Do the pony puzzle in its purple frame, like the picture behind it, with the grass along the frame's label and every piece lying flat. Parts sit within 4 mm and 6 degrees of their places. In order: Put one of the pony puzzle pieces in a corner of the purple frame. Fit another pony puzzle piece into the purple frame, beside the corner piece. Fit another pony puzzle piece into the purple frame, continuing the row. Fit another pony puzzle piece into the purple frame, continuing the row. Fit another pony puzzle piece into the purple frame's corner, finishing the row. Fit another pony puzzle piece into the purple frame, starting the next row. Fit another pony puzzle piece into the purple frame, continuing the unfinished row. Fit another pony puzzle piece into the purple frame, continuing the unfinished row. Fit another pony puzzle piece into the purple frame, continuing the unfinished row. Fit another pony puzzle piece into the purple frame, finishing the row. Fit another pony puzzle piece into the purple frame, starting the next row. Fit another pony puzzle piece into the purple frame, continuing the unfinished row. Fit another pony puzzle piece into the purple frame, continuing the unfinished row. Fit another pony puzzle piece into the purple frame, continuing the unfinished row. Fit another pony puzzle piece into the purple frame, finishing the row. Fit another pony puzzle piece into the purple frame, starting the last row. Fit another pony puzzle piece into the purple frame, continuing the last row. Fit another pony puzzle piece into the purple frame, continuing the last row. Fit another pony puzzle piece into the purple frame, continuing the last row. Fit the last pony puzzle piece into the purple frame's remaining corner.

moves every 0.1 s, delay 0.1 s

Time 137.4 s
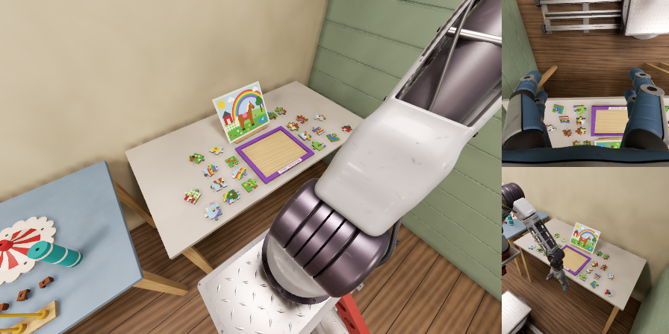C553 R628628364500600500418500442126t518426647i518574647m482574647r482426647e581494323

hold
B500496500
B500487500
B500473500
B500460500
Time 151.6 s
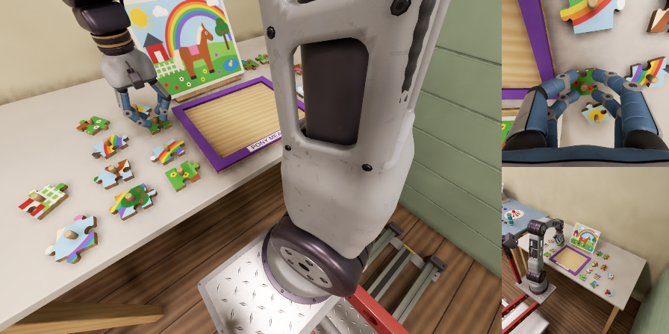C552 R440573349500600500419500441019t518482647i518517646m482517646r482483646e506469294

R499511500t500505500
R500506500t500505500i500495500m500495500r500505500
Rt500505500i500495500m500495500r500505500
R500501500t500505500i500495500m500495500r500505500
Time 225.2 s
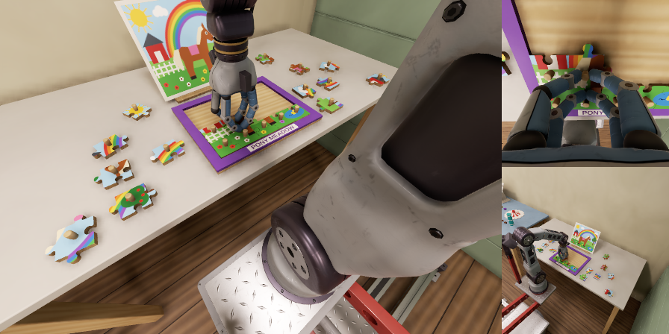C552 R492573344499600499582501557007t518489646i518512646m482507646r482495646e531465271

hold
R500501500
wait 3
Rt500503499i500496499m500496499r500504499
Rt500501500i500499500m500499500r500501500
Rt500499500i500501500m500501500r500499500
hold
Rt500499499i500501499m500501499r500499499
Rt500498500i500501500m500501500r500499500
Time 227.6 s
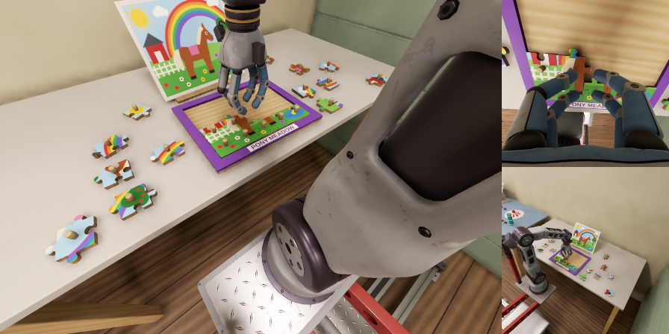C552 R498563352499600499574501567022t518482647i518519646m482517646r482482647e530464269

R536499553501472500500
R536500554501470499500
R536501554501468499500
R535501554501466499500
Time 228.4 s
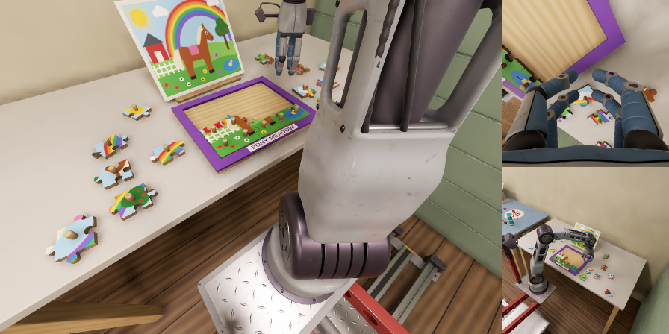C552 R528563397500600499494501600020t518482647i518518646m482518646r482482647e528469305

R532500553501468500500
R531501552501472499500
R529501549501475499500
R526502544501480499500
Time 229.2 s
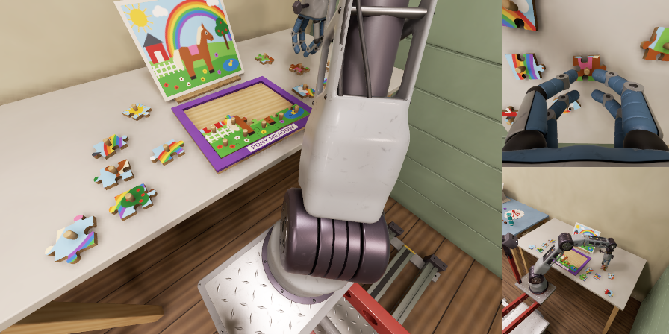C552 R550565432500600500436500577020t518482647i518518646m482518646r482482647e537486339

R502506504
hold
hold
hold
hold
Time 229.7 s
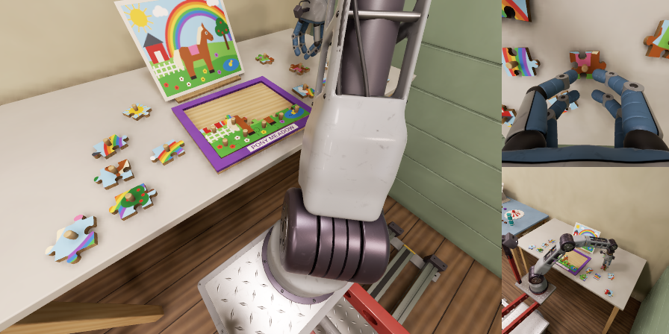C552 R551567434500600500435500576020t518482647i518518646m482518646r482482647e538488342

R501506500
R501513500
R501518500
R500517500501500499500t500502500i500499500m500499500r500502500
R500515500t500505500i500496500m500496500r500505500
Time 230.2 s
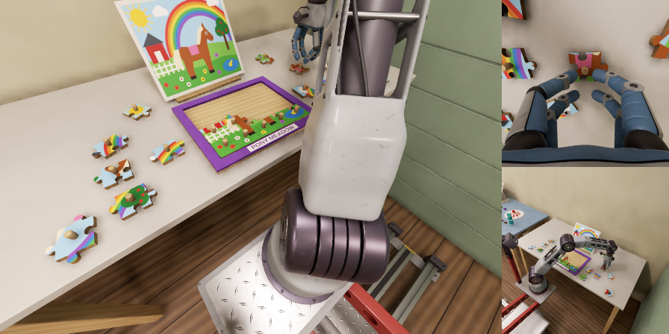C552 R551572434500600500435500576020t518482647i518518646m482518646r482482647e538489343

R500511500
R500507500t500505500i500496500m500496500r500505500
Rt500505500i500496500m500496500r500505500
Rt500505500i500496500m500496500r500505500
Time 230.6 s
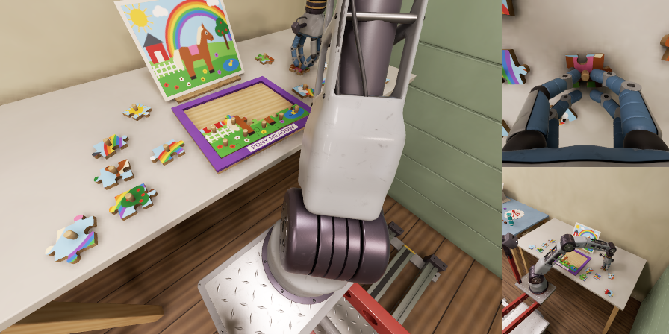C552 R551577434501600500435500576012t518487647i518515646m482514646r482487647e538489343

Rt500499500i500501500m500496500r500505500
Rt500499500i500501500m500496500r500505500
Rm500496501r500505500
Rm500496500
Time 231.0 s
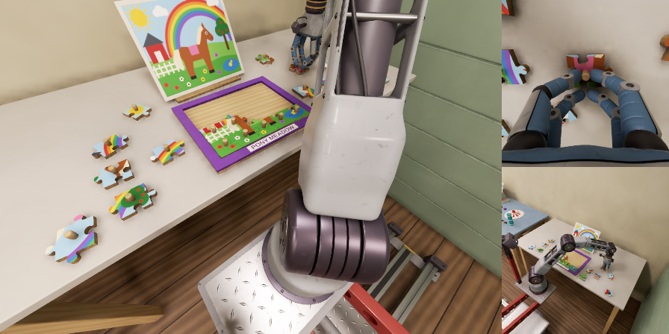C552 R551577434501600501435500576010t518488647i518514646m482510646r482492647e538489343

Rt500501500r500501500
Rt500504498i500495498m500495497r500506497
Rt500506498i500491497m500492496r500509496
Rr500509496
R500499500t500506498
R500492500r500508496
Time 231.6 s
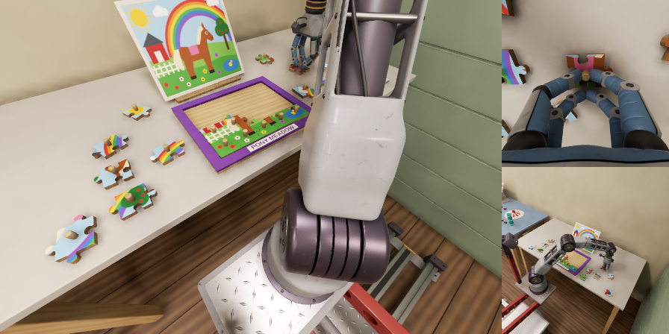C552 R551577434501600500435500576008t518489646i518513646m482507646r482495647e538489343

R500483499500501500500
R497471493500506500500
R492466484500511500500
R484470469500518500500
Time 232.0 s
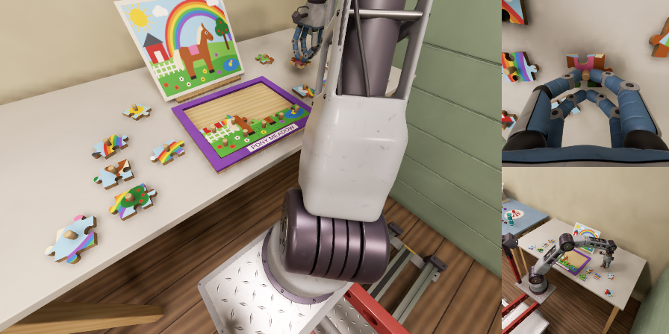C552 R550568432501600501440500580008t518489646i518513646m482507646r482495646e537488341

R477482456500524501500
R473491448500529501500
R472497445499532500500
R471499444499534500500
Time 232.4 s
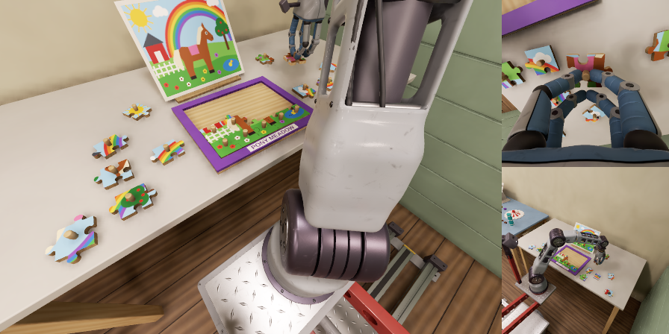C552 R541561414501600501471499596008t518489646i518513646m482507646r482495646e533477325

R470500444500536500500
R470500444500537501500
R469500445499537501500
R468499445499536501500
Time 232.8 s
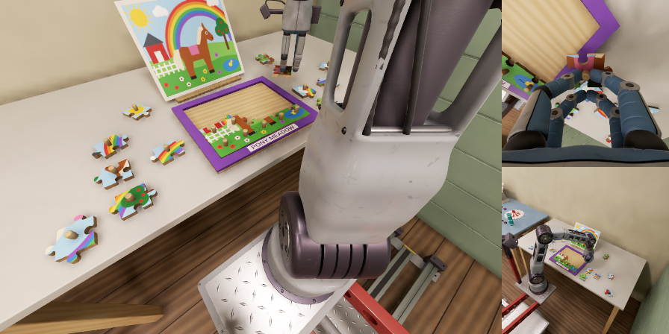C552 R528561390501600501522499597008t518489646i518513646m482507646r482495646e528468303

R468500445499535500500
R468500446500533500500
R468500448500530501500
R471502453499524501500
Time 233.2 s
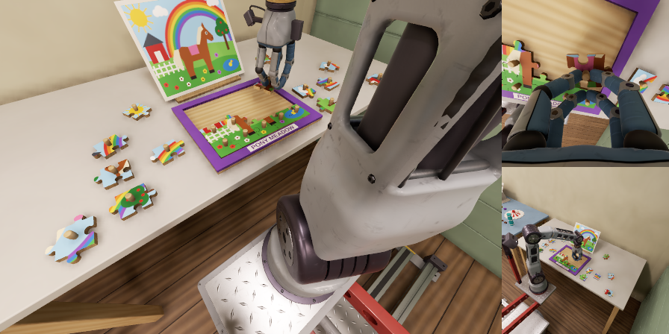C552 R515561368501600501565499576008t518489646i518513646m482507646r482495646e528465283

R475505459499519501500
R481512470499512500500
R487516480499506500500
R494518491499502501500
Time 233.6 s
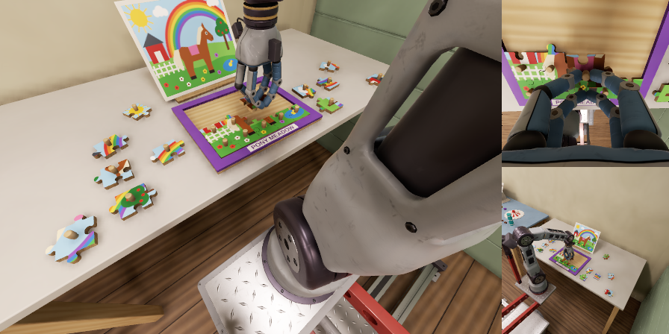C552 R505564352501600500581499558008t518489646i518513646m482507646r482495646e530464269

R498514497500501501500
R500508500
R500503500
hold
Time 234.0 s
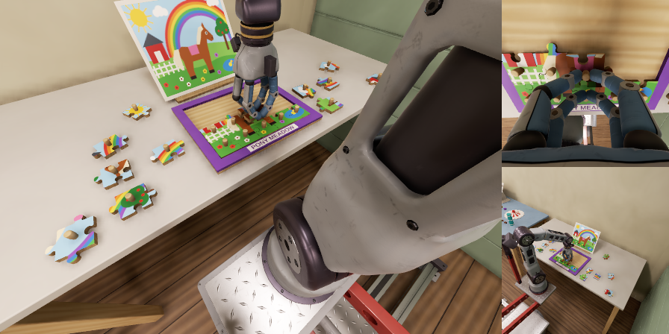C552 R504570351501600500582500557008t518489646i518513646m482507646r482495646e530465271

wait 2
R500501500
R499503500499499500500
R499503500
R499503501
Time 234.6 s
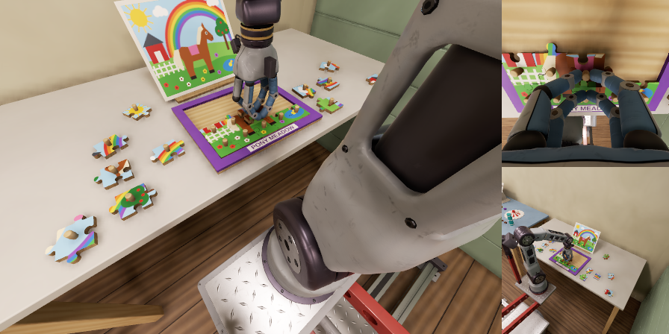C552 R504571352500600499581500558008t518489646i518513646m482507646r482495646e530465272

R500503500
R500504500
R500503500
R500502500
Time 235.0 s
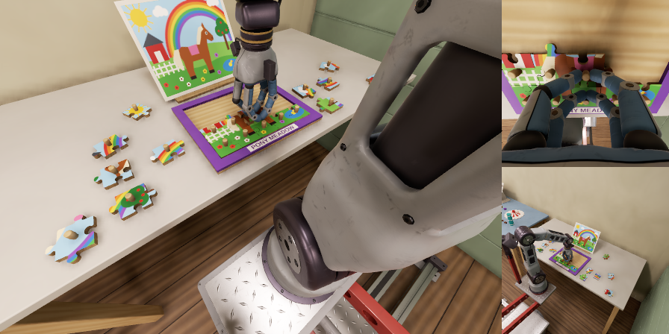C552 R504572352500600499581500558008t518489646i518513646m482507646r482495646e530465273

R500503500
R500504500
R500505500
R500504500
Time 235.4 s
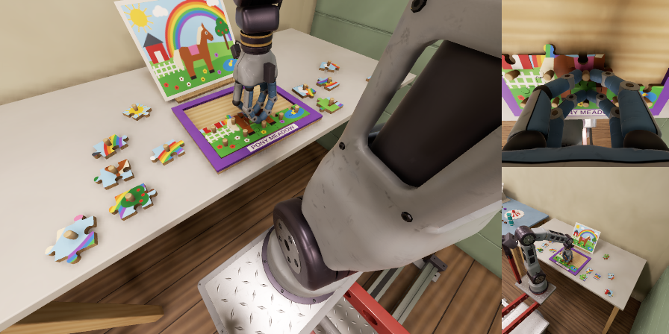C552 R504573352500600499581500558008t518489646i518513646m482507646r482495646e530465273

R500503500
hold
R500501499
hold
hold
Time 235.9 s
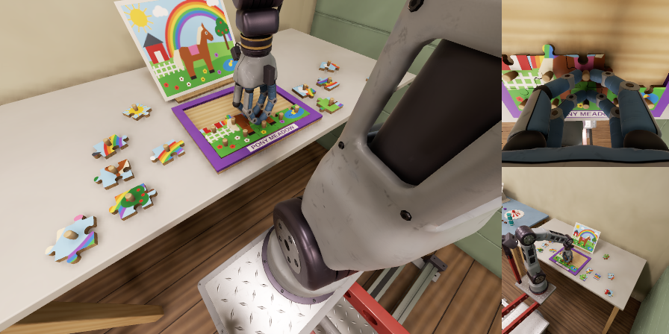C552 R504574352500600499581500558008t518490646i518513646m482507646r482495646e529465274

R500501500
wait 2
Rt500502499i500496498m500496498r500504498
Rt500501500i500499500m500499500r500501500
Rt500499500i500501500m500501500r500499500
hold
Rt500498500i500501500m500501500r500499500
Rt500498500i500502500m500501500r500498500
Rt500494500i500506500m500505500r500494500
Rt500491500i500509500m500510500r500488500
Rt500491500i500509500m500512500r500485500
Rt500493500i500508501m500511500r500486500
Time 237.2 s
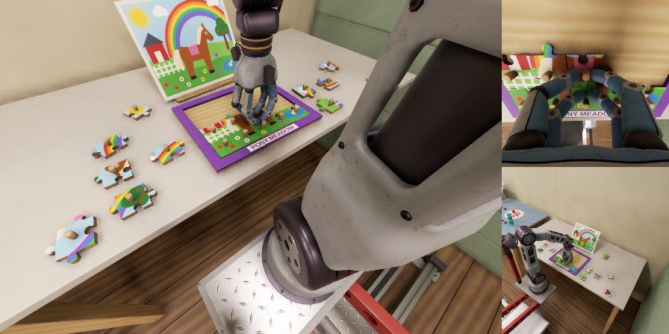C552 R504574351500600499581500558018t518484646i518518646m482512646r482490646e529465274

R500496500t500496501i500506501m500508500r500490500
R500487500t500502501i500499501m500501501r500499501
R501479507i500496500m500497500r500503500
R503474519t500504500i500495500m500496500r500504500
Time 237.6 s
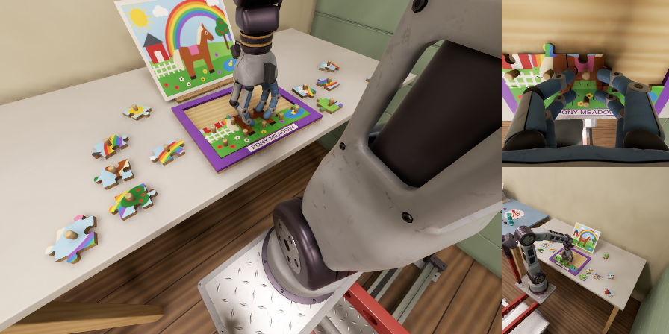C552 R504572351500600499581500558032t518478647i518525647m482522646r482477646e530465273

R505478534500501500500i500495500r500504500
R506487547t500504499i500495499m500495499r500505499
R507496555t500501500i500499500m500499500r500501500
R508499558i500499500
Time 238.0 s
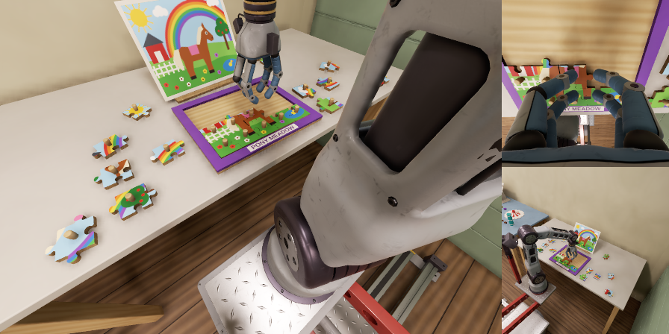C552 R506563364500600499582501557021t518482647i518519646m482518646r482482646e528465280

R508500558
R508500558501501500500
R508500558
R508500557
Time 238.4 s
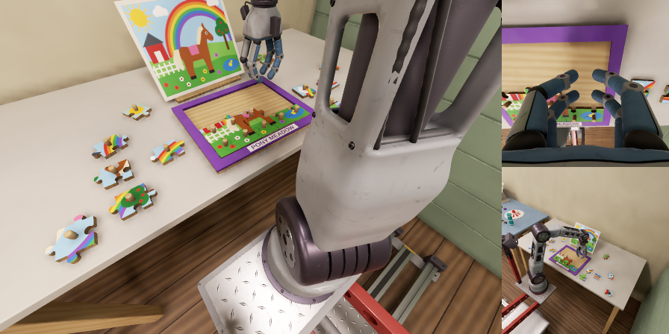C552 R509563388500600499582501557020t518482647i518518646m482517646r482482646e524468301

R508501557
R508500557501501500500
R508501558
R508500558
